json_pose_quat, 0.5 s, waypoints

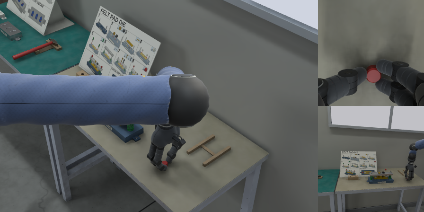R 648 -563 22, 0 0 -100, -91 41 1, 12, tips 0 -17 176, 15 17 178, -15 18 178. Base. Camera -422 -1036 1221, 71 33 -63, 42 -91 0
{"arm": {"position": [0.648, -0.563, 0.022], "rotation": [0.000, 0.544, -0.839, -0.003], "gripper": 0.012, "thumb": [0.000, -0.017, 0.176], "index": [0.015, 0.017, 0.178], "middle": [-0.015, 0.018, 0.178]}, "base": [0.000, 0.000, 0.000]}

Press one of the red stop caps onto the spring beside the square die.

{"arm": {"position": [0.657, -0.546, 0.059], "gripper": 0.000, "thumb": [0.000, -0.009, 0.173], "index": [0.015, 0.010, 0.176], "middle": [-0.015, 0.012, 0.176]}}
